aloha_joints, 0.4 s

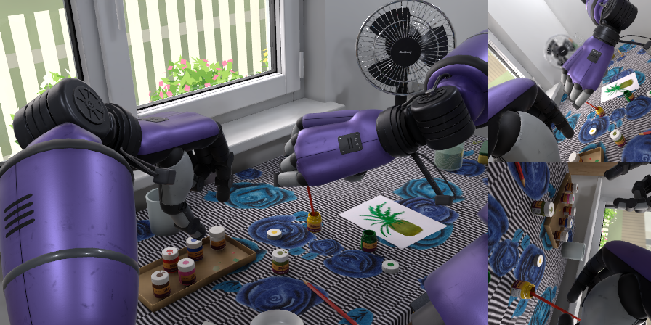R joints 85 22 -107 117 6 -76 32, 765 -19 105, 75 -34 -57, 43 90 3, 10, tips 29 55 195, 30 109 198, 11 75 130, -17 71 116, -37 68 105. L joints 33 40 -13 109 87 -78 -37, 701 279 173, 12 -32 -94, -32 89 -34, 34, tips 26 -40 218, 27 -125 219, 11 -76 130, -17 -71 116, -37 -68 104. Torso joints 404. Camera 19 740 610, 72 -57 -40, -64 -77 -5
[0.577, 0.691, -0.221, 1.907, 1.523, -1.361, -0.641, 0.20, 0.026, -0.040, 0.218, 0.027, -0.125, 0.219, 0.011, -0.076, 0.130, -0.017, -0.071, 0.116, -0.037, -0.068, 0.104, 1.491, 0.381, -1.860, 2.047, 0.113, -1.332, 0.561, 0.06, 0.029, 0.055, 0.195, 0.030, 0.109, 0.198, 0.011, 0.075, 0.130, -0.017, 0.071, 0.116, -0.037, 0.068, 0.105, 0.404]

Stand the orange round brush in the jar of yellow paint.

[0.579, 0.692, -0.220, 1.908, 1.524, -1.363, -0.638, 0.20, 0.027, -0.040, 0.217, 0.026, -0.125, 0.219, 0.011, -0.076, 0.130, -0.017, -0.071, 0.116, -0.038, -0.069, 0.104, 1.507, 0.372, -1.864, 2.067, 0.125, -1.355, 0.571, 0.12, 0.029, 0.047, 0.196, 0.028, 0.117, 0.199, 0.011, 0.076, 0.130, -0.017, 0.071, 0.115, -0.037, 0.068, 0.104, 0.402]
